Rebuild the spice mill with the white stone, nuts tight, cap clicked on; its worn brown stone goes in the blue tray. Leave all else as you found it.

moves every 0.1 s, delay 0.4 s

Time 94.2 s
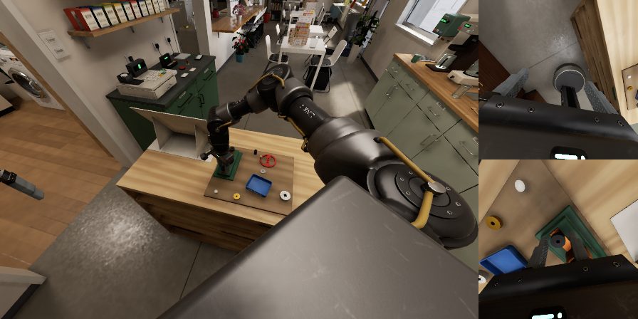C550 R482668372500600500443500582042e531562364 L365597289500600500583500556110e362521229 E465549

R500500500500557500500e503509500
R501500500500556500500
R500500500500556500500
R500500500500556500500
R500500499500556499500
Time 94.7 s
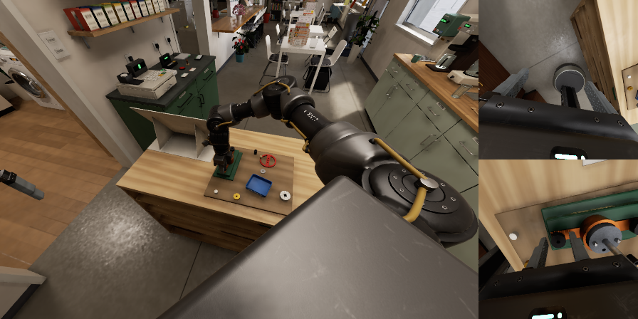C550 R482668372500600500543500590042e534569364 L365597289500600500583500556110e362521229 E465549

R500500500500556499500
R500500500500556500500e500504500
R500500500500556500500
R500499499500556500500e500500500
R501500499500555500500e500498500
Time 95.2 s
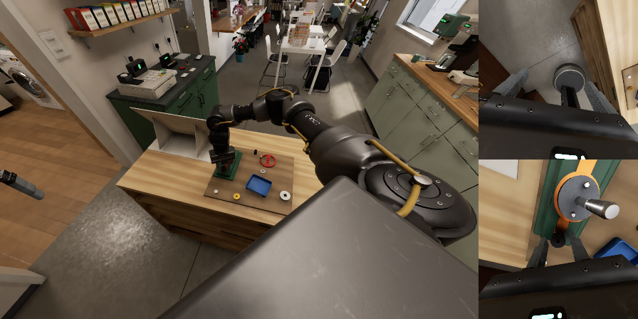C550 R482668372500600500600500499042e536575363 L365597289500600500583500556110e362521229 E465549

R500500500500555500500
R500500500500556500500e499500500
R500500500500556500500e500499500
R500499500500556500500e498496501
R501500499500556500500
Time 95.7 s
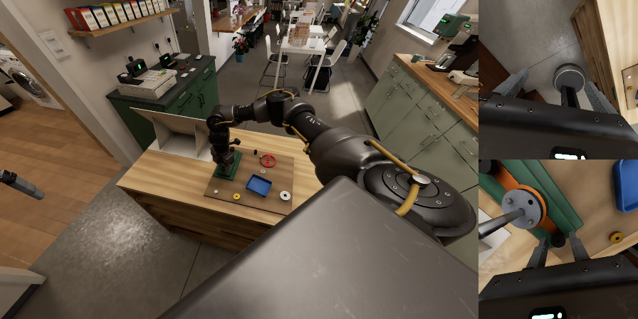C550 R482668372500600500558500419042e537576363 L365597289500600500583500556110e362521229 E465549

R500499500500556500500e501500500
R501500500499556500500
R500500501500556500500e499498500
R500501500500556500500
R499499500500552500500e502504499
